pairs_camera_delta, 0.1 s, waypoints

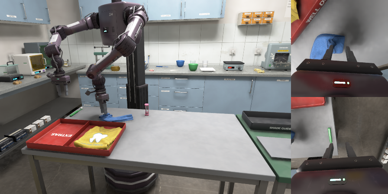R -557 -23 1226, 2 95 32, -98 -4 18, 40. L -275 97 1201, 12 97 20, -59 -9 80, 41. Base. Camera 509, -2 -95 -32

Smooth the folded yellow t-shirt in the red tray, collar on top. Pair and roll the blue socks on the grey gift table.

R: position x=+1 y=+0 z=+0 | L: position x=+1 y=+11 z=+3 rotation rx=+0.4 ry=+0.5 rz=+0.3 | base forward=+0 left=+0 turn_left=+0.0
